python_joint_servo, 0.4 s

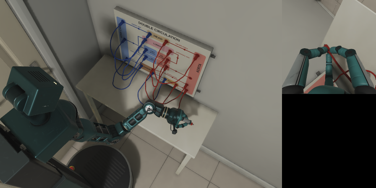R joints 22 20 104 -56 -61 -117, 540 -330 122, 44 -56 -70, -3 77 -64, 8, tips 0 -13 150, 10 6 150, -11 6 149. Torso joints 515. Base. Camera 30 -455 1262, 37 33 -87, 65 -76 -2
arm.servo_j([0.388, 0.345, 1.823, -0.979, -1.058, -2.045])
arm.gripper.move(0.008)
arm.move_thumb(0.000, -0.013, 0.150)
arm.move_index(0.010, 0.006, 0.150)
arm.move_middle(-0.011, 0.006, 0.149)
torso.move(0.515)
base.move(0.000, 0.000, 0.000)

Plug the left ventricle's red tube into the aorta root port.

arm.servo_j([0.545, 0.356, 1.982, -0.422, -1.034, -2.210])
arm.gripper.move(0.000)
arm.move_thumb(0.000, -0.012, 0.149)
arm.move_index(0.008, 0.004, 0.148)
arm.move_middle(-0.009, 0.006, 0.148)
base.move(0.000, 0.000, 0.001)
